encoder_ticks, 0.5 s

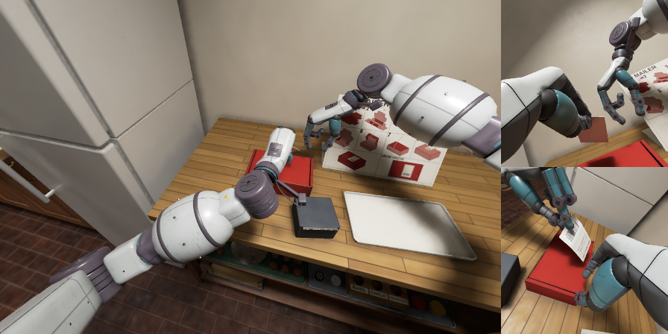R joints 93 53 -67 87 107 -73 -38, 741 -259 158, -16 3 -99, 36 93 -3, 17, tips 21 32 153, 23 84 155, 9 55 93. L joints 59 23 -61 122 -29 -58 69, 685 -140 208, 74 -36 -57, -56 13 -82, 0, tips 22 -48 152, 27 -62 154, 9 -56 79. Torso joints 485. Base. Head -2 44. Camera 194 -2 593, 71 -2 -70, -3 -100 0
3102,2653,1282,3035,3260,1215,1612,17,21,32,153,23,84,155,9,55,93,2722,2312,1354,3439,1723,1393,2830,0,22,-48,152,27,-62,154,9,-56,79,485,0,0,2048,2029,2554

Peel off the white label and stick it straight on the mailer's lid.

3103,2653,1282,3034,3260,1214,1613,17,21,32,153,23,84,155,8,55,92,2733,2334,1358,3434,1754,1443,2839,1,26,-64,147,28,-46,148,9,-56,79,485,0,0,2048,2030,2554
